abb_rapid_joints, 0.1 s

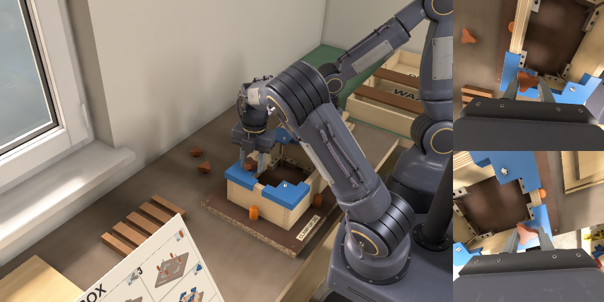R joints -30 20 -4 121 -22 50 54, 340 -99 138, 0 0 -100, -22 -98 0, 39. L joints -8 34 16 100 -32 60 -37, 450 94 137, 0 0 -100, -98 -19 0, 39. Torso joints 464. Base. Camera -67 907 908, 48 -64 -60, -80 -60 1
T_ROB_R: MoveAbsJ [-29.7,19.7,-4.3,121.3,-21.5,50.1,53.9], vmax, fine, tool0;
T_ROB_R: g_MoveTo 38.8;
T_ROB_L: MoveAbsJ [-8.1,33.7,16.2,99.9,-32.2,59.8,-37.4], vmax, fine, tool0;
T_ROB_L: g_MoveTo 39.0;
Set_torso [463.8];
Set_base [0.0,0.0,0.0];

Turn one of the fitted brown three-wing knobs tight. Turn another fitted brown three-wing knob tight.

T_ROB_R: MoveAbsJ [-29.6,19.5,-4.2,121.4,-21.6,50.1,53.3], vmax, fine, tool0;
T_ROB_R: g_MoveTo 23.7;
T_ROB_L: MoveAbsJ [-7.1,34.1,17.7,99.6,-33.0,60.4,-44.1], vmax, fine, tool0;
T_ROB_L: g_MoveTo 24.1;
